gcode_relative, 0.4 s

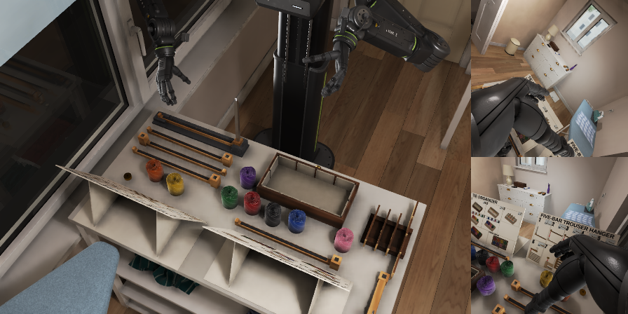R 509 -174 336, 0 53 -85, 100 5 3, 81, tips 13 -10 103, 18 89 104, 3 90 105, -11 90 102, -24 88 86. L 492 256 563, 77 -61 -19, -56 -78 28, 81, tips 13 10 103, 18 -89 104, 3 -89 105, -11 -90 102, -24 -88 86. Base. Camera 1419 540 1463, -53 -31 -79, -46 89 -4

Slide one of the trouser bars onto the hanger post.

T1 G91 G1 X-3.2 Y-36.6 Z-18.8 A-2.3 B1.2 C-1.7 S80.6
T2 G91 G1 X0.0 Y-0.3 Z0.0
